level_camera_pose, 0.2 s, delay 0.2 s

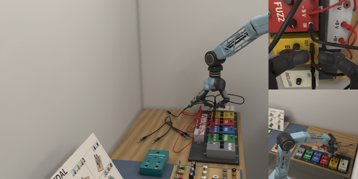R 404 617 1766, 0 100 7, -94 -2 34, 14, tips 0 -19 157, 30 124 158, 0 18 160, -30 123 159. Base. Camera 722, -1 27 96, 100 5 0
R601654691500600507406498534014t500500500i500500500m500500500r500500500 B500500500

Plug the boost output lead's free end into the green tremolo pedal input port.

R600637692500600507406498534013t500499500i500501499r500502499
